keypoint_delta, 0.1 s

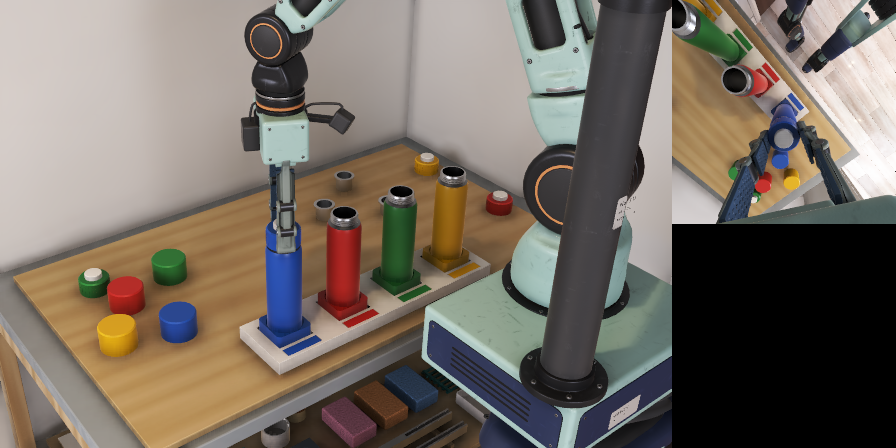R -65 648 1062, 0 100 0, 20 0 -98, 47. Base. Camera 864, 1 52 86, 100 -1 0

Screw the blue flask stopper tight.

R499500500520500496484500504 B500500500
